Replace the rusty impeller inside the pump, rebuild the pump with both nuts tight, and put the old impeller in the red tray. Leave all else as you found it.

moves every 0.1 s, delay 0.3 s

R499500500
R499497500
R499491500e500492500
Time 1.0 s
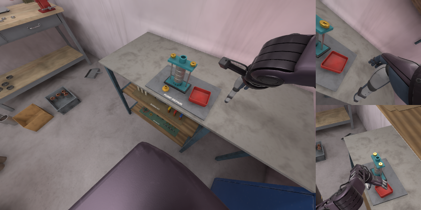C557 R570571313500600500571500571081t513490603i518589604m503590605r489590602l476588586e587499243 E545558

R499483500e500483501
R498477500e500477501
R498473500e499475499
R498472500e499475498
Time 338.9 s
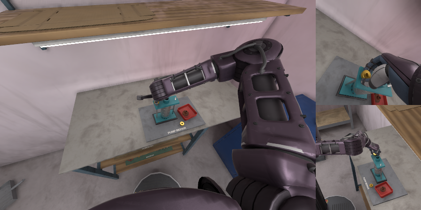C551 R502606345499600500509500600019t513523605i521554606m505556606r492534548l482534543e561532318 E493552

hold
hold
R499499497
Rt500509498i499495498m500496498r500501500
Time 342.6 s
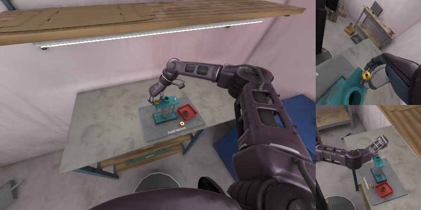C551 R502606345500600501409500458024t513521605i520557605m505557606r492534556l482533550e572551316 E493552

R500500499500522500500t500505499i500499499m500497499e515490493
R500500499500540500500t501511498i499498499m500495499r500500498l500500499
R500499499500544500500t501514497i499496498m500494498l500500498
R499499499500540500500t502512498m500493498r500500497e508467493
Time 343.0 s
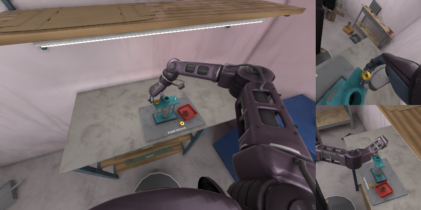C551 R502606345500600500407500464023t512519604i521553606m505556605r492534556l482533550e573551316 E493552

R498500499501537500500i499493498m500491497l501500498e496456496
R499499498500533500500t503513497i498492498r500500498l501500498e488455497
R499499498499530501500t502514496r499500498
R500500498499529500500m500491496r499500498l500500498
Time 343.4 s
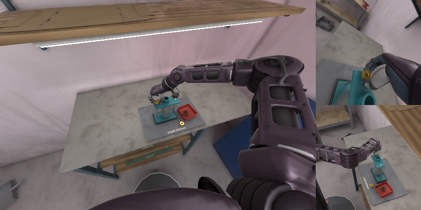C551 R502607346500600500403500523020t512522604i521554605m505555606r492534553l482533548e579542313 E493552

R500500498500532500500t503514496r500500498l500500498
R499500498500542500500r500500498
R499499498500550500500
R499499499501554500500r500501498l500501498e476509513
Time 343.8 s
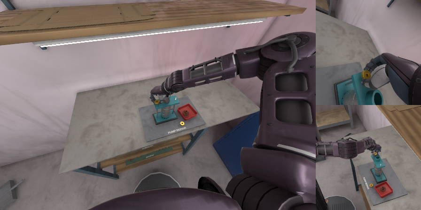C551 R502606345500600500421500561020t511523604i520554605m505555606r492534551l483533546e576529312 E493552

R499499498501554500500e462497514
R498499498500554500500e448481512
R499500498499554499500e438470507
R499499497500554499500e433467500
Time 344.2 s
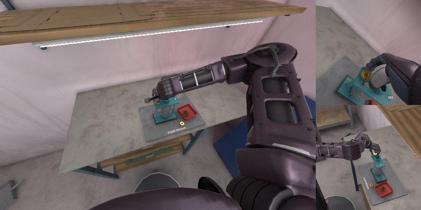C551 R502606345499600500479500598020t512523604i520555605m506555605r492534548l482534544e571536315 E493552

R499499497500546499500r499501499l500501500e442471494
R499498498500527499500
hold
hold
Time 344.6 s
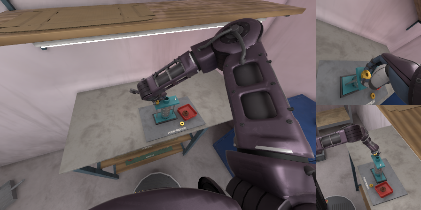C551 R502607345499600501551500586020t513523604i520555605m506555605r492535548l482534543e548526318 E493552

R499499497
hold
Rt501508498i499495498m499494498
Rt500501500i500499500m500499500
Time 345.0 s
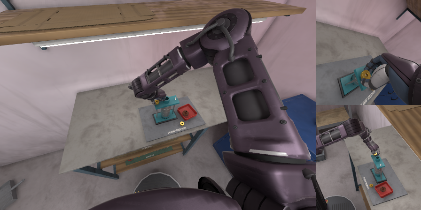C551 R502607345500600501564500577020t513523604i520555605m506555605r491535547l482535543e540522317 E493552

Rt500498500i500502500m500502500
R499499498500499500500t500496500i500503500m501504500
R499499498500491500500t500495500i500504500m500504500
R499499499500472500500t500497500
R499500499500455500500i500503500
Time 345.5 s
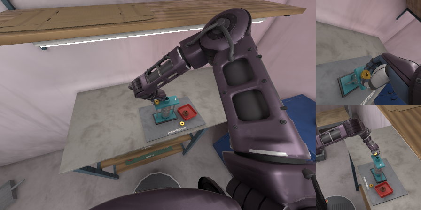C551 R502607345500600500564500577022t513522604i521556606m505557606r491535547l482535543e540522317 E493552

R500500498500448500500r500500502l500500501e549507498
R500500498500447500500m500501499r500499503l501498503e563526499
R500500499500448500500r501498504l501498504e564531495
R501500500500448500500r500499505l500499502e554525490
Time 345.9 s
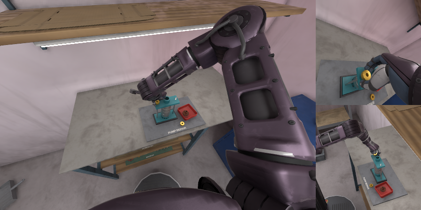C551 R502607345500600500532500595030t513518604i521560606m505561606r491535547l482535543e548521316 E493552

R499500499500447500500l500500501e541516488
R498499499500450500500r500501503l500500501
R498499499500460501500r500500502
R498498500500470501500l500500501e496486498
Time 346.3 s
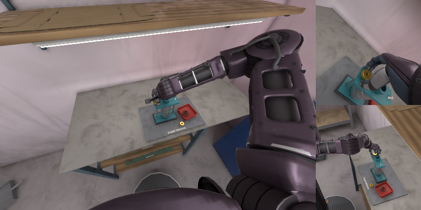C551 R502607345501600500458501591031t513518604i521562606m505561605r492534552l482533547e570530314 E493552

R499499501500475500500r500500501l500500501e503503500
R499500501501473500500l500500501e513527501
R500500500500468500500l500500501e517548502
R500500498500464500500l501500501e512552502
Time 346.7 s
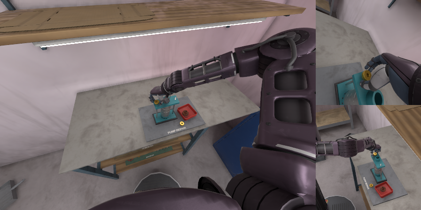C551 R502607345500600500414500552031t513518604i521562606m505561605r492534555l482533548e574528312 E493552

R500499498500459500500l501500501
R498500498500452500500
R497499499500457501500l500500501
R498500499500475501500
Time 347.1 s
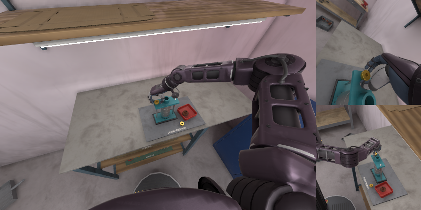C551 R502607345500600500401500511032t513518604i521562606m505561605r492534555l482533549e579543313 E493552

hold
R500499498
hold
hold
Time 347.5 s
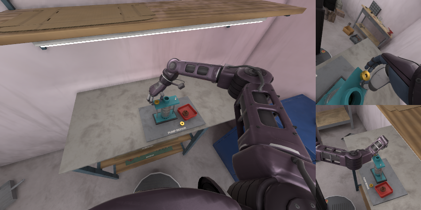C551 R502606345499600500409499459032t513518604i521562606m505561605r492534555l482533550e573552316 E493552

Rt500504500i499494499m500496500
R499500499
R500500499501501500500t500504500i500495500m500496500
Rt500499500i500496500m500496500
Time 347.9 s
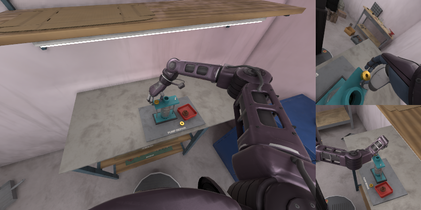C551 R502606345499600500409499458032t513518604i521562606m505561605r492534555l482533550e572552317 E493552

R499500498500501500500i500496500m500496500
R499500498500505499500t499500500i500499500m500501500
R499500499500522499500t500507499i500498499m500499499
R500500499500540500500t501513497i499496498m500496498r500500497l500500498
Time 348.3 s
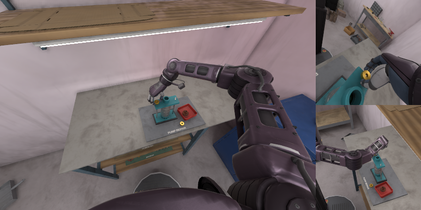C551 R502606345499600501409500459024t513520604i520556605m505557605r492534555l482533550e572552316 E493552

R500499499500544501500t502513497i499495498m500495498l501500498e521477489
R499499499500540501500i499493498m500495498e509465493
R498499499500537500500t503512497i499492498m499493498r500500498l501500498
R499499498500535500500r500500498
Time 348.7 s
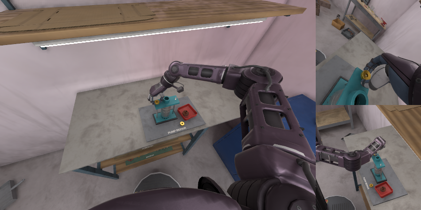C551 R502607345501600500401501487021t512522604i520555605m505556605r492534555l482533550e578550314 E493552

R499499498500532500500r500500498l500500498
R499499498499531500500m500494498r500500498l500500498
R499499498499538500500
R499499498500547500500r500500498l500500498e492513507
